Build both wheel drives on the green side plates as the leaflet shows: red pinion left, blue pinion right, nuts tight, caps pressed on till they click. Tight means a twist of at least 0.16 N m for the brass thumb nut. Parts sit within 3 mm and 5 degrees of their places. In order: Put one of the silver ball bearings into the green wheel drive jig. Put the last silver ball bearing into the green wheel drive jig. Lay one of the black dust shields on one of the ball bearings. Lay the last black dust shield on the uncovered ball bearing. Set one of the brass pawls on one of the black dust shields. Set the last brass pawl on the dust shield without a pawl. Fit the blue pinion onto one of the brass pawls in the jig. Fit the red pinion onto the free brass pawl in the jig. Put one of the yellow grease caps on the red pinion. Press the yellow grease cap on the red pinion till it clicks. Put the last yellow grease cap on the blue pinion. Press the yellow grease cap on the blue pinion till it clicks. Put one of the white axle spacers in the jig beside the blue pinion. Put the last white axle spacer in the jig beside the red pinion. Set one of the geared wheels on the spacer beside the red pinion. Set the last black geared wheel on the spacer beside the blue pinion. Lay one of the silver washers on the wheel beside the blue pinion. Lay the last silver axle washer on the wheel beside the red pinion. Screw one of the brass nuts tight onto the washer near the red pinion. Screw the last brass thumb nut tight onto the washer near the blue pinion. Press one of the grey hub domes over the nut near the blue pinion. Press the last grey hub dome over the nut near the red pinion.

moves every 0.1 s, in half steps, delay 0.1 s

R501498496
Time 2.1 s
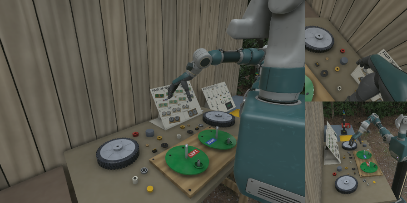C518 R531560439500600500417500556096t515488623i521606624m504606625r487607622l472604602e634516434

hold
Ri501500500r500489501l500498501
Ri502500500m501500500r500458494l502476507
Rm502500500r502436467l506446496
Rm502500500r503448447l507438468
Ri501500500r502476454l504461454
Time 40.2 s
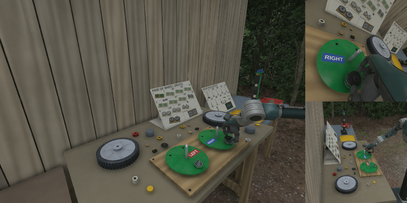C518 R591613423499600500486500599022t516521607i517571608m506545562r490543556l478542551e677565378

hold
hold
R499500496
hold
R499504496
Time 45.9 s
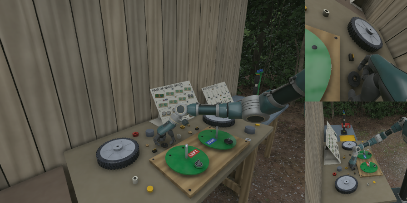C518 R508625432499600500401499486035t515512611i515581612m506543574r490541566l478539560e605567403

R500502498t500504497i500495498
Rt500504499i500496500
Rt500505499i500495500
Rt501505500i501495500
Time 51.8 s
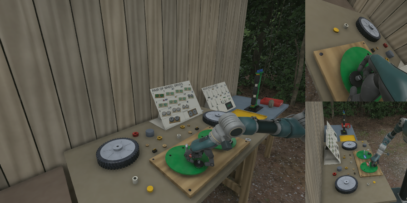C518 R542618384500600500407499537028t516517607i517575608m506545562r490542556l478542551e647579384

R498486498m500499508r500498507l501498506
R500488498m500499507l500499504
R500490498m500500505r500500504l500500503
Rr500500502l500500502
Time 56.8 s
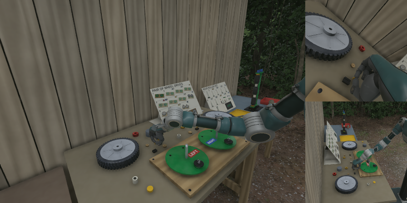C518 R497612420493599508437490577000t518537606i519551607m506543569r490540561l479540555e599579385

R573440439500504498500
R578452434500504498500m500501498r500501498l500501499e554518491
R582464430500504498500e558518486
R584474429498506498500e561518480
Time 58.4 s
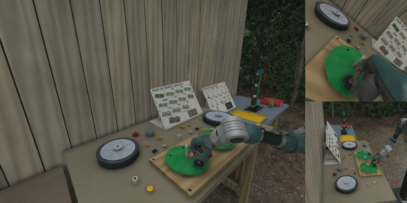C518 R542611385495600508445490583000t518537606i519551608m507544564r490542557l478541552e638588370

R498504500t500506497i501495497r500501500
R498508500t500507496i501494496r500501499
R500512498i501493496m500501499l500500499
R500510498t501508496
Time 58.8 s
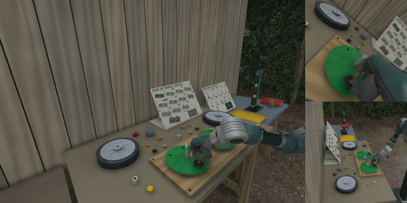C518 R541612385494600508445490583000t517537606i519551608m507545564r490542557l478542552e639588370

hold
R498502500m500500499r500501499
hold
R498500500
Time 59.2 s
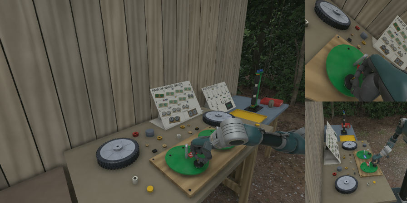C518 R541613385495600508445490583000t517537606i519551608m507545563r490543556l478541551e639588370

R500500498
R503502494
hold
hold
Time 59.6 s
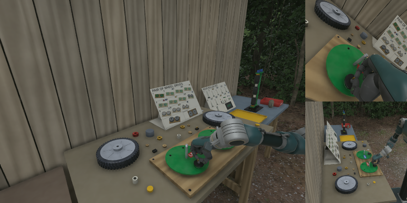C518 R542613385494599508446490583000t517537606i519551608m507545563r490543556l478541551e639588370

R498500498
R498502498
hold
hold
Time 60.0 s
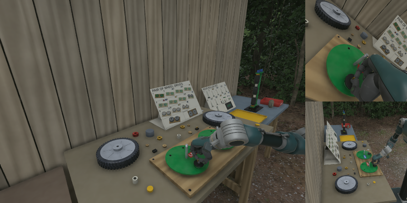C518 R541613385494600508445490583000t517537606i519551608m507545563r490543556l478541551e639588370

Rt501504498i501496498
R498504498t500499500i500499500
Ri500501500
Rt500498500i500502500
Rt500498500i499503500
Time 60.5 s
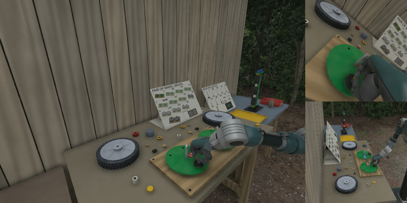C518 R541614385494600508445490583000t517536605i519552607m507545563r490543556l478541551e639588370

R500502498t500496501i499504501
Rt500490503i498513501m500499504r500498503l501498502
Rt500486503i498517500m500499507r500499503l501497503
Rt500485503i499511500m500498507r500498507l501498505
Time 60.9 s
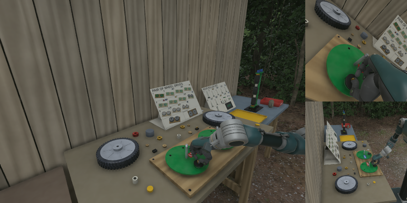C518 R541614385495600508445490583010t517528607i518563608m507544566r490542558l478540553e639588370

Rt500495500i500503500m500499507r500500504
Rt500503499r500499502
R500490498t500507499i500498500m500501503r500500502l500500502
R500472498500502500500t500505499m500501502
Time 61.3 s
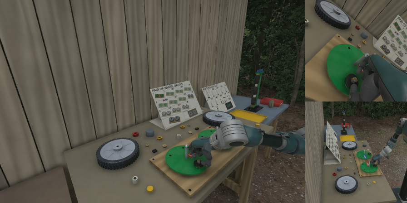C518 R542614385495600508445490583015t517525607i518567608m507543573r490541562l479539557e639588370

R503454510500504500500r500500502
R508446533500506500500r500500502l501500502
R516448563500508500500e503484541
R523458586500508500500e515476551
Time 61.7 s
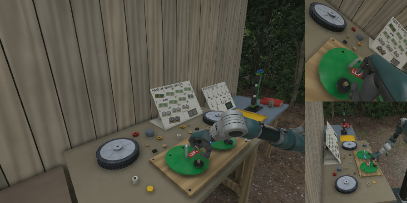C518 R543605389494600508448490585012t517528606i517566608m507544574r490541564l479539558e637588371

R526472603500508500500r500499501e523472552
R528482609500506500500e528472546
R530490609502508500500e531470543
R530494609502508500500
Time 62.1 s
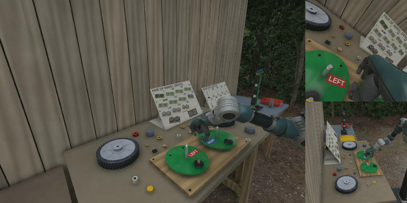C518 R548600410495600508452491587012t517528606i517566608m507544574r490540566l479539559e641583381

R530502609502508500500
R527506611500506500500
R528508609500506500500
R528510609502508500500
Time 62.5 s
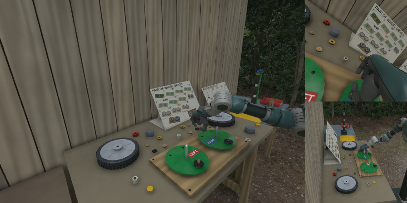C518 R553601433495600508456491590012t517528606i517566608m507544574r490540566l479539559e646577388

R530514607502508500500
R528520607502508500500
R528524607502508500500
R528530605502508500500
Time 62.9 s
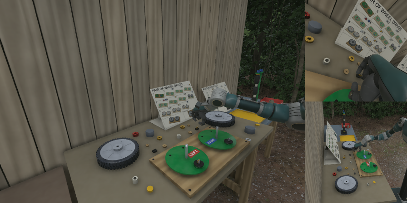C518 R559604455496600509461490592012t517528606i517566608m507544574r490540566l479539559e647573393

R527538599502508500500
R524548590500508500500
R517550567500506500500
R510544542502506500500
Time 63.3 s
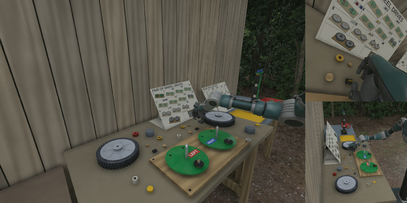C518 R564613476496600508467491594012t517528606i517566608m507544574r490540566l479539559e642571398

R504532515
R500516502e496500501
hold
hold
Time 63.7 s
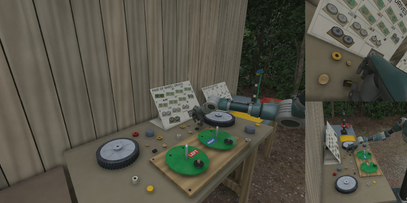C518 R565618479496600509468490594012t517528606i517566608m507544574r490540566l479539559e641571398

hold
R501514496500488500500t500503500i500497500
R501530494500476500500t501505500i501495500
R503538494500478500500i501495500
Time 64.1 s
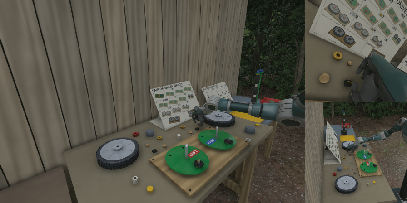C518 R565620479496600509463490593010t517529606i517565608m507544574r490540566l479539559e641571398

R501532496500486500500t500503500i500495500
R499520496i500495500
R498508498t500501500i501495500
Rt500502500i501495500
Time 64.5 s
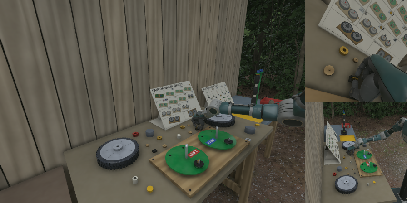C518 R565626478495600508455490589003t517533606i518558608m507544574r490540566l479539559e642571398

Rt500503500i501495500
Rt500504500i500495500
hold
Rt500503500
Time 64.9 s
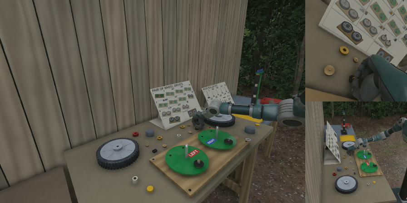C518 R565626478495600508455490589000t518537607i519553609m507544574r490540566l479539559e642571398

Rt500499499i500498499
Rt500502498i501496497m500500498r500500498l500501498
R503488496m500500497r500500497l500500497
R505470495500498500500t501504498i501495497m500500497
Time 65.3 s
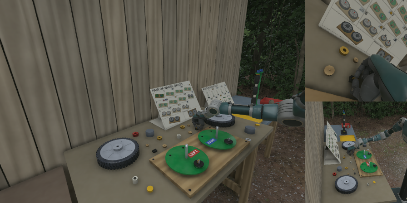C518 R565625478495600508455490589000t517537606i519552608m507544573r490540564l479539558e642571398

R520448487m500500497r500500497l501500498
R546434476500496500500m500500497r500500497l501501498
R568432459500496500500m500500497l501501498
R581438442500494500500m500500497r500500497l500500498
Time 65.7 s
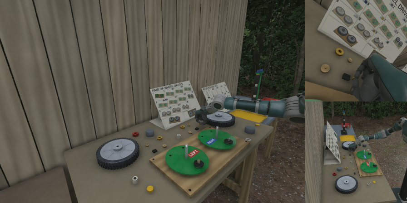C518 R573614474495600509453490588000t518537606i519551607m507544569r490540561l479540555e654566398

R579450426500494500500i501497498m500500497l500500498
R574458415500494500500e609438468
R562468403m500500497r500501499l500501499e599434467
R549474394498496500500e587434466
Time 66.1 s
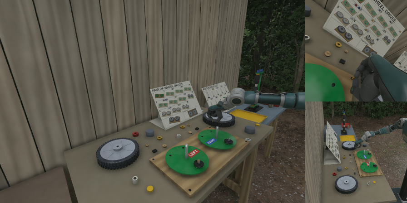C518 R587606461495599509451489586000t518537606i520551607m507544566r490540559l479540553e671558393

R534484386498494500500
R520492382498494500500r499501499l500501499
R506506382498494500500
R493520388
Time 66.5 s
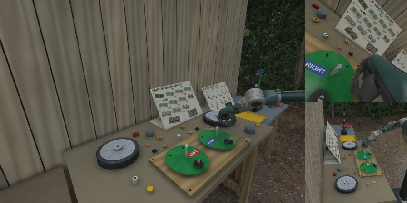C518 R593604436494599509448490585000t518537606i520551607m507544564r490541558l478541552e687548383

R488532412500496500500
R487538444500496500500
R491532475
hold
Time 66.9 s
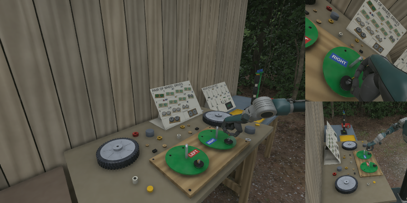C518 R591610424494599509446489583000t518537606i520551607m507544564r490541558l478541552e688553377

R498504498
hold
hold
R498504500t500506498i500495497r500501500
R498508500t501507497i501493496r500501499
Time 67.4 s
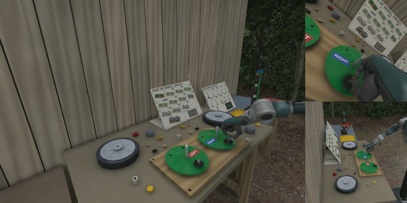C518 R591611424494599508446490583000t518537606i519551607m507544564r490542558l478541552e687554376

R498510500m500501499
R498508498t501508496r500501499l500500499
R498506500r500501499
R498504502
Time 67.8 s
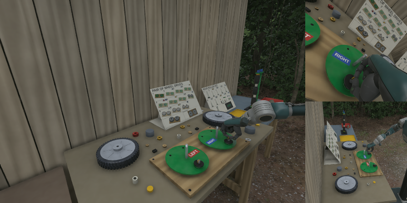C518 R591613424494599508446490583000t518537606i520551608m507545563r490543557l478541551e687555375

hold
R498500500
R500500498
R503500494
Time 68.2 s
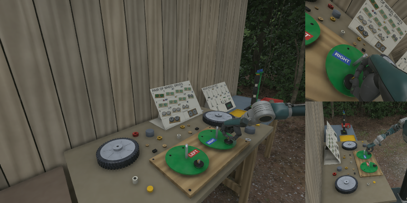C518 R591613424494599508446490583000t518537606i520551608m507545563r490543556l478541551e686556375

hold
R501502496
hold
R498502498
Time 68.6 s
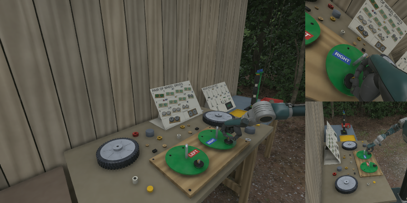C518 R591614424494599508446490583000t518537606i520551608m507545563r490543556l478541551e687555375

hold
R498500498
hold
hold
R498502498t500504498i500496497
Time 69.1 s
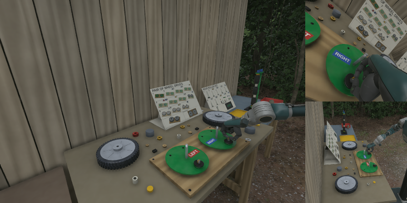C518 R591614424494599508446490583000t518537606i520551608m507545563r490543556l478541551e687556375

Rt501500500i500499500
Rt500499500i500501500
Rt500498500i500502500
Rt500497500i500503500
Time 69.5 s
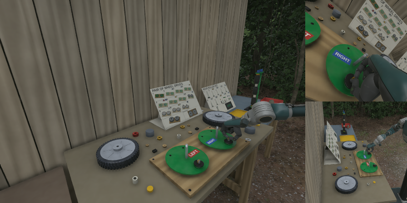C518 R591614424494599508446490583000t518537606i520552608m507545563r490543556l478541551e686556375

Rt500497500i500503500
Rt500490501i499513501m500499504r500498503l500500502
Rt499487502i498517500m500498507r500497504l500499503
Rt499487503i498512500m499498508r500498507l501498506
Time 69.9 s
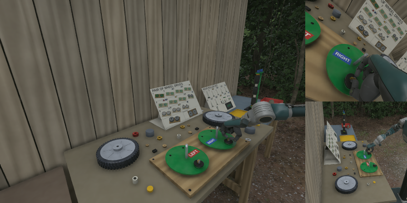C518 R591614424494599508446490583007t518531606i519560608m507544565r490542558l478541552e686556375

Rt499497500i498503499m499500506
Rt500504499i499498500m500500504r500500504l500500503
Rr500500502l500500502
Rm500500502r500500502
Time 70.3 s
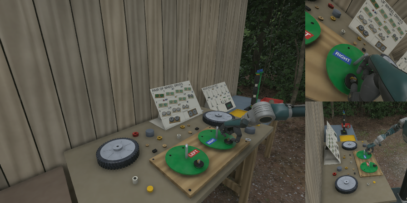C518 R591614424494599508446490583013t517526606i517567608m506543573r490540564l478540557e686556375

R498490498500500498500r500500502
R498472498496500497500l501500501
R498446500495500495500l501500501
R498420502491500495500e507444553
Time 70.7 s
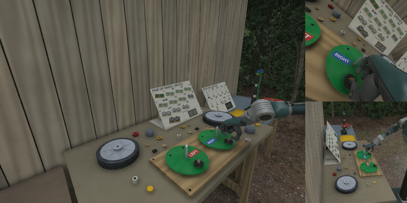C518 R591609424496600506446492584012t517528606i517566608m506543574r490540566l479539559e687553378

R498412500491500493500
R498426500493500495500
R498452498495500495500
hold
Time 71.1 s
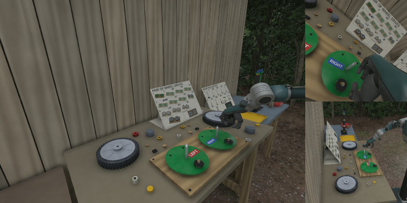C518 R591596424499600501445498584012t517528606i517566608m506543574r490540566l479539559e687546385

R498492498
hold
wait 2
Rt500498504i500503505m500500503
Rt501489513i499514514m499501518
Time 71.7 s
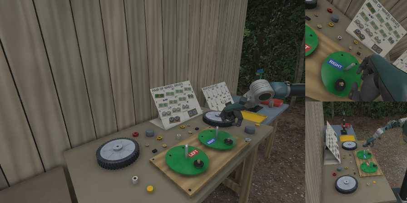C518 R591594424500600500445500584012t517528606i517566608m506543574r490540566l479539559e687544387

Rt501475518i501528517m498519540
Rt500467513i503531511m500550545
Rt500472505i505521503m501560532
Rt497484499i506509500m502539512
